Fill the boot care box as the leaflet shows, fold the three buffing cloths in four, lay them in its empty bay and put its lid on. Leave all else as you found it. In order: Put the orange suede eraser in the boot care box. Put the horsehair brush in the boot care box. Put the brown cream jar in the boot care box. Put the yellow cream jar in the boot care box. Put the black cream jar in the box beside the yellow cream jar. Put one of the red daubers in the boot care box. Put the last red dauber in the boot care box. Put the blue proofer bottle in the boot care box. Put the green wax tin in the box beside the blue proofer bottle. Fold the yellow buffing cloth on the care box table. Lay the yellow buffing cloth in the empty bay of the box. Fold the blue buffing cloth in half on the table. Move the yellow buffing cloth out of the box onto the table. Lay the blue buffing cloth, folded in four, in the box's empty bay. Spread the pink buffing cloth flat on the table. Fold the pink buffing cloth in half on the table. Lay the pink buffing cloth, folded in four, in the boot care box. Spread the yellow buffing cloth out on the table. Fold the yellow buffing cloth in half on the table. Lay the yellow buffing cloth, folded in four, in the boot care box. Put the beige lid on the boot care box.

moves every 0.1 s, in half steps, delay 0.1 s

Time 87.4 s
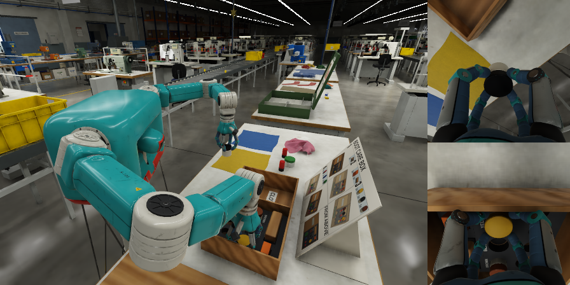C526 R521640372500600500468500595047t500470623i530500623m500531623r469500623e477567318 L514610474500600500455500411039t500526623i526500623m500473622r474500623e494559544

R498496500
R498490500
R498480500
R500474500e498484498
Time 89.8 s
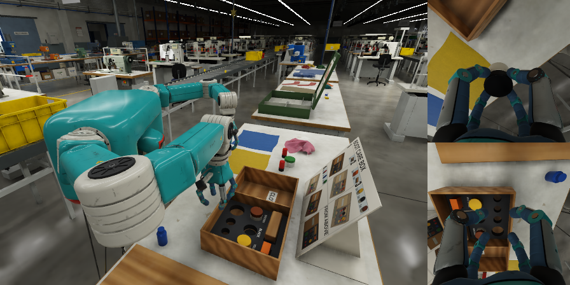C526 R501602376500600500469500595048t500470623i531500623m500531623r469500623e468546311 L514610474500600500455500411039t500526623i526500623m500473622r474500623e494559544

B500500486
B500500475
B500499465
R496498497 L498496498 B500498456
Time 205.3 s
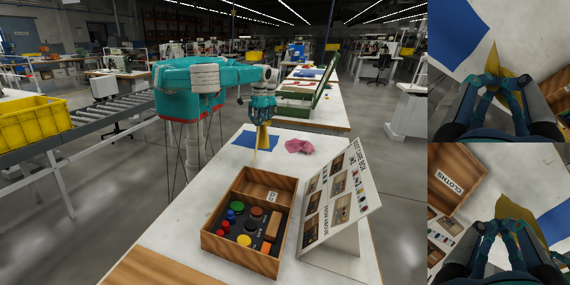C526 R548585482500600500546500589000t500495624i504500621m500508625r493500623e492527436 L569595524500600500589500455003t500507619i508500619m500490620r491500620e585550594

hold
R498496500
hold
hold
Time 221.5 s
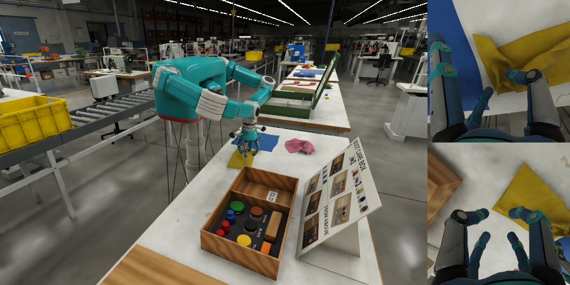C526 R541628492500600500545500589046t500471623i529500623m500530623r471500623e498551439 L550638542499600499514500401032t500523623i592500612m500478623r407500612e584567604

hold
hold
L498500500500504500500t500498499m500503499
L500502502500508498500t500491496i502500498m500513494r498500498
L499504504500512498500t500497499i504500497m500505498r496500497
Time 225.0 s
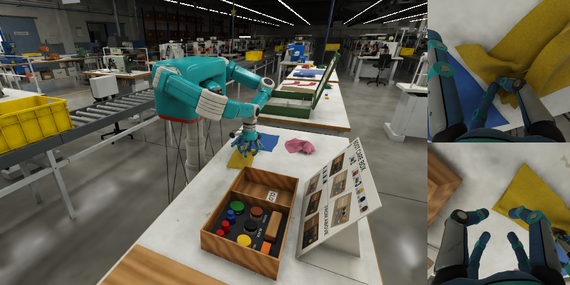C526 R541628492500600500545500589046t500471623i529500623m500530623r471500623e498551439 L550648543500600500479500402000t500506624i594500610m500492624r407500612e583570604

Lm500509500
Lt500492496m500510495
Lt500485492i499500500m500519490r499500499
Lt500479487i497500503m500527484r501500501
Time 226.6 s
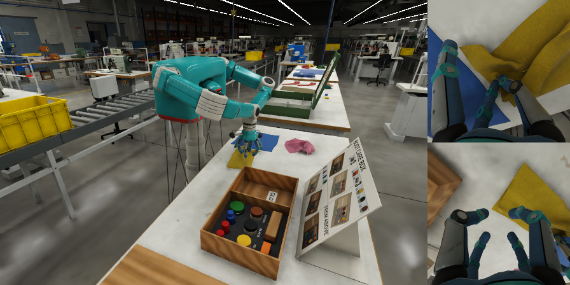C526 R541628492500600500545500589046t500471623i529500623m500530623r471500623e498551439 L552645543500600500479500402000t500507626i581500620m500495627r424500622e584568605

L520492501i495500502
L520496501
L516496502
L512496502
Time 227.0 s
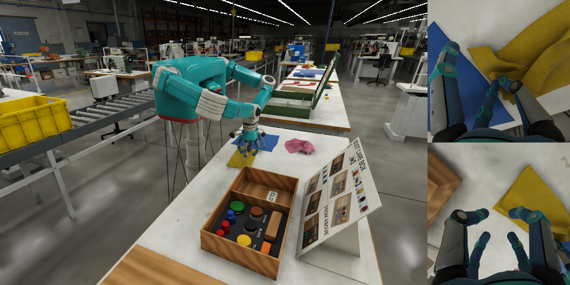C526 R541628492500600500545500589046t500471623i529500623m500530623r471500623e498551439 L556644543500600500479500402000t500507626i577500621m500495627r424500622e585567606

L506496501i499500501
hold
hold
R497504508t500496500i504500500m500503500r496500500
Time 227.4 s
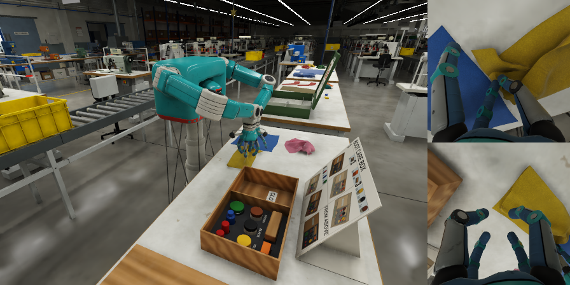C526 R541628492500600500545500589046t500471623i529500623m500530623r471500623e498551439 L558644543500600500479500402000t500507626i576500622m500495627r424500622e585566606

R494510513t500495500i505500500m500505500r495500500
R491518521i505500500
R486526528502500500500
R485534534
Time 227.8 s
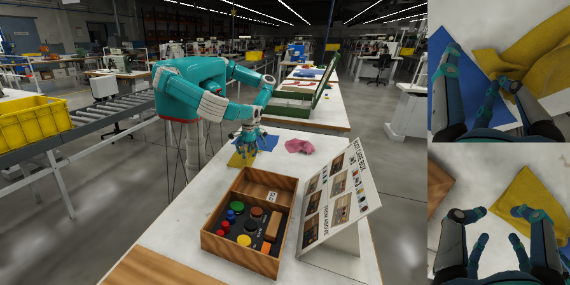C526 R540631495500600500545500589054t500466623i534500623m500534623r466500623e499553441 L558644543500600500479500402000t500507626i575500622m500495627r424500622e585566606

R485538538
R485536536
R486532530
R491528523
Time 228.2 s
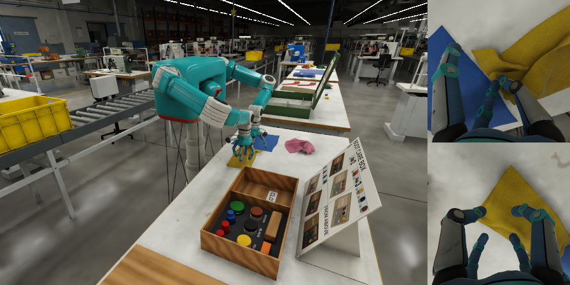C526 R537640503500600500545500589056t500466623i535500623m500535623r466500623e501561446 L558644543500600500479500402000t500507626i575500622m500495627r424500622e585566606

R494526515
R494522511
R495520509
R497516506
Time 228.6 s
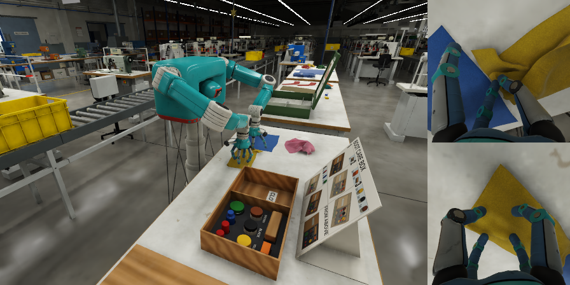C526 R536645506500600500545500589056t500466623i535500623m500535623r466500623e502564448 L558644543500600500479500402000t500507626i575500622m500495627r424500622e585566606

R498510502
R500506500
R500506500
hold
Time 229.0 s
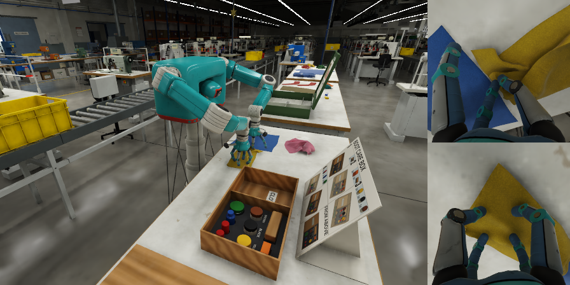C526 R536648506500600500545500589056t500466623i535500623m500535623r466500623e502566449 L558644543500600500479500402000t500507626i575500622m500495627r424500622e585566606

R498500502
hold
hold
hold
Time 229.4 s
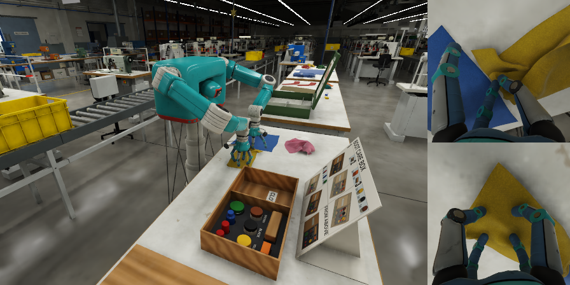C526 R536649506500600500545500589056t500466623i535500623m500535623r466500623e502567449 L558644543500600500479500402000t500507626i575500622m500495627r424500622e585566606

L502496500
L506494503
L510490503
L514488504
Rr499500499 L516490504
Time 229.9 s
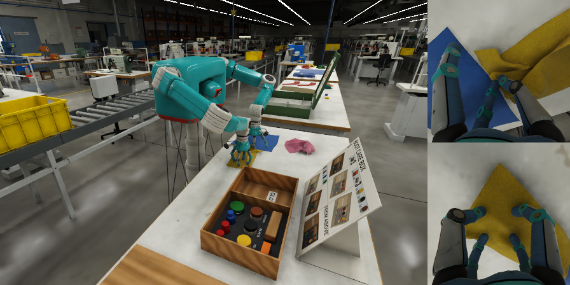C526 R536649506500600500545500589056t500466623i535500623m500535623r466500623e502567449 L560643544500600500479500402000t500507626i575500622m500495627r424500622e586565608

L518492502
L518494500
L518498500
Rr500500501 L518500500
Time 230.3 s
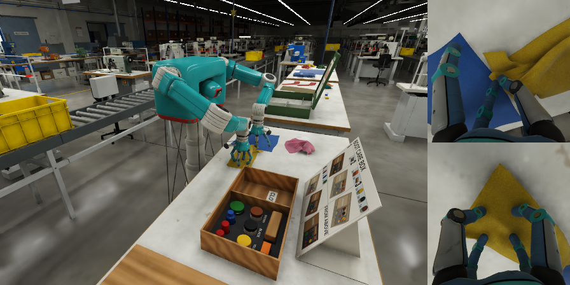C526 R536649506500600500545500589056t500466623i535500623m500535623r465500622e502567449 L564642544500600500479500402000t500507626i575500622m500495627r424500622e587564609

L514500500
L510500501
L508500501
hold
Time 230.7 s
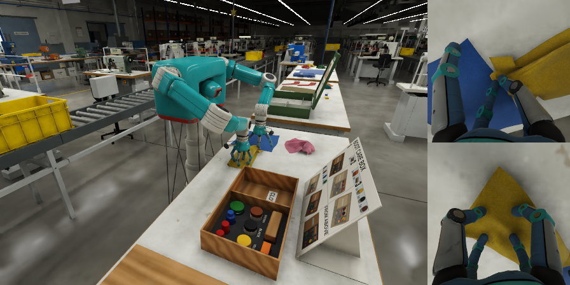C526 R536649506500600500545500589056t500466623i535500623m500535623r465500623e502567449 L567643544500600500479500402000t500507626i575500622m500495627r424500622e587564609

Rr501500500
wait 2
L498500498
R498500500 L497504495
L497506495
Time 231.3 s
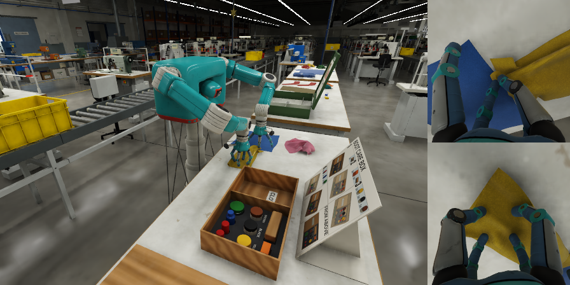C526 R536649506500600500545500589056t500466623i535500623m500535623r465500623e502567449 L567643543500600500479500402000t500507626i575500622m500495627r424500622e586564609

L497508494
L495508493
L495508495
L498506498
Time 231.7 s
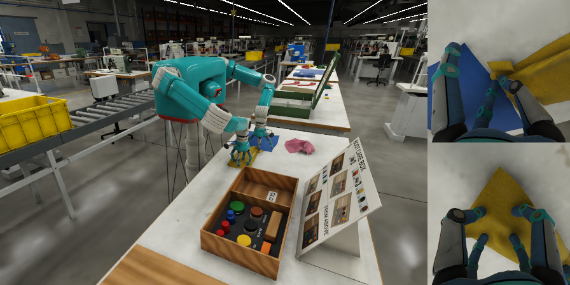C526 R536649506500600500545500589055t500466623i535500623m500535623r465500623e502567449 L566645542500600500479500402000t500507626i575500622m500495627r424500622e586566607

Rt500499500 L498506498
L498506498
Rr500500499 L496504499
Rt500499499 L498502500
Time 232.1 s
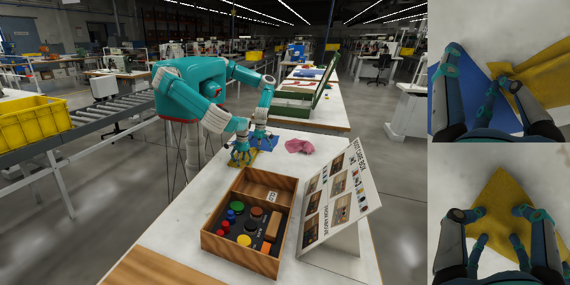C526 R536649506500600500545500589056t500466623i535500623m500535623r466500623e502567449 L566647541500600500479500402000t500507626i575500622m500495627r424500622e585567607

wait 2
L498498502
Ri498500500m500498500
Rt500504500i492500498m500492498r506500499
R496498497t500508498i486500496m500487496r512500497
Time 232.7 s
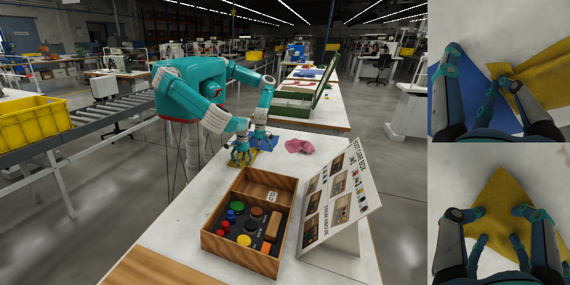C526 R536649506500600500545500589056t500465622i534500623m500534623r466500622e502567449 L566647541500600500479500402000t500507626i575500622m500495627r424500622e585567607

R495498495t500510498i485500496m500486496r514500497
R493498491t500506499i492500498m500492499r508500499
R493498491i498500501m500498501r502500501
R491498489t500500502m500501502
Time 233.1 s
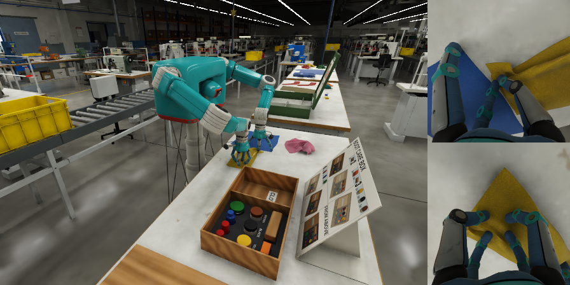C526 R535649505500600500545500589033t500474621i520500620m500521620r478500620e501567448 L566647542500600500479500402000t500507626i575500622m500495627r424500622e585567607

R491498489i502500502m500502502r498500502
R492498487i502500501m500502501
R491498489i501500501m500501501
R491498489
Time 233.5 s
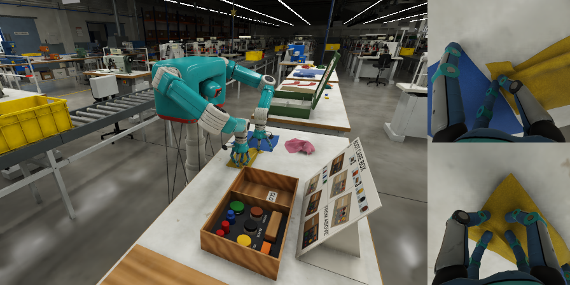C526 R533649502500600500545500589035t500474622i522500622m500523622r476500622e499566445 L566647542500600500479500402000t500507626i575500622m500495627r424500622e585567607

R493498491
R495498491
R495498493
Ri501500500
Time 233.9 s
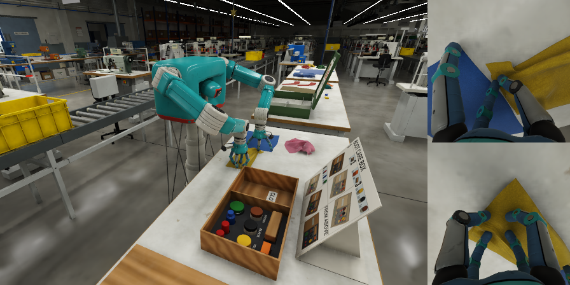C526 R532649500500600500545500589036t500474622i523500622m500524623r475500622e497566444 L566647542500600500479500402000t500507626i575500622m500495627r424500622e585567607

hold
Rr499500500
Rm500501500
Lm500527483
Rt500497501i503500501m500503501r497500501 Lt500487491i505500497m500517489r495500498
Rt500493501i508500501m500508501r493500501 Lt500506497i512500494m500497495r486500492
Rt500491501i511500501m500511501r490500501 Lt500515497i515500491m500481498r484500490
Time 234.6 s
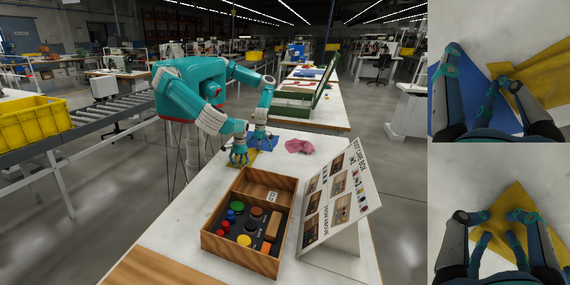C526 R532649500500600500545500589039t500473623i525500623m500525623r474500622e497566444 L566647542500600500479500402000t500507626i577500621m500495627r422500621e585567607

Rt500493500i511500500r491500500 L500496500t500518498i513500491m500478497r486500490
Ri509500500m500508500r492500500 L500494500m500482499r490500492
Ri508500499m500506499r494500500 L500492500t500506500i505500496m500492499
Ri503500500r495500500 L498494500t500501500i505500496
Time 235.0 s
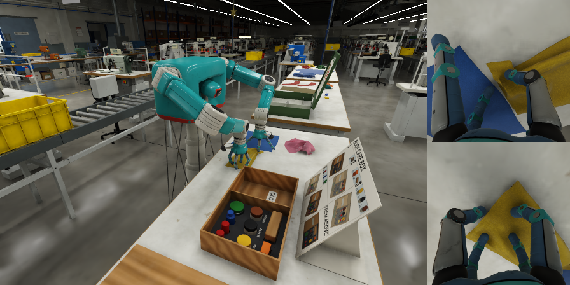C526 R532649500500600500545500589057t500465623i535500623m500535623r465500623e497566444 L566647542500600500479500402034t500524623i589500615m500477623r406500610e585567607

Rm500501500
Ri498500501
R500496500m500498501r499500501 L498496502i503500497
R500492500m500498500 L498488502i503500497
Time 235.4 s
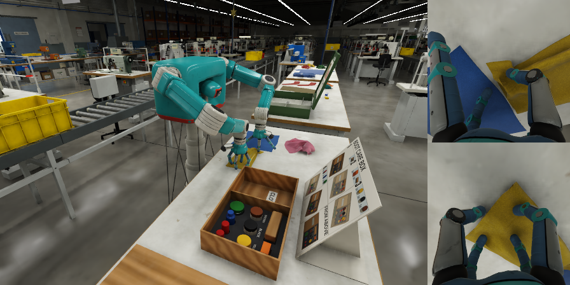C526 R532649500500600500545500589059t500465623i537500623m500537623r462500623e497566444 L566647541500600500479500402035t500524623i592500612m500476623r404500609e585566607

R500488500i499500500m500499500r501500501 L500480500e505484497
R498482502r503500500 L500472500
R498478502 L498468500t500504500m500496500
R498474502 L494468501t500507500m500492500
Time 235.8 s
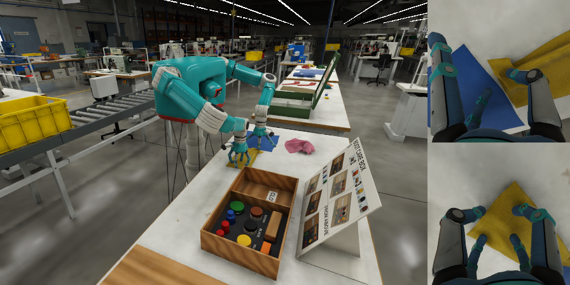C526 R532646500500600500545500589058t500465623i536500623m500536623r463500624e497564443 L566642541500600500479500402036t500525623i591500613m500475623r404500609e586563607

R498470500 L492470501502498500500m500493500
R498468500 L494480501502492500500t500504500
R498470500e505480497 L494490499500484500500
R496470499e503478494 L494494501498478500500
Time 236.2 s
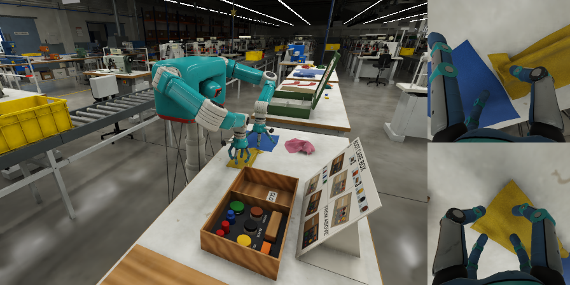C526 R532640500500600500545500589058t500465623i536500623m500536623r464500623e497560442 L565638541500600500485500401049t500531623i591500613m500469623r404500608e587561607

R496470497 L494494501500474500500
R493470493 L494492501500470500500
R489474488 L492492501500468500500
R488474486 L490494501500468500500
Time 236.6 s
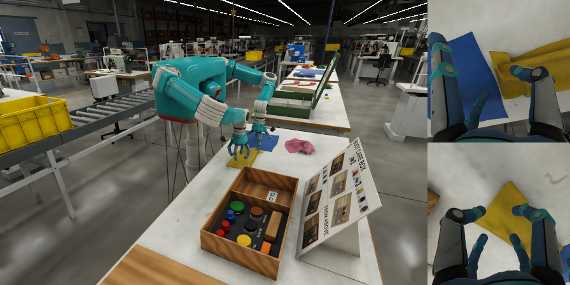C526 R531634498500600500545500589058t500465623i536500623m500536623r464500623e496556439 L564637542500600500507500400050t500532623i591500613m500468623r404500608e587562607

R484476484 L490494501500468498500
R479480477 L490494503500468498500
R476482468 L488494502500468500500
R471484464 L488494500500468500500
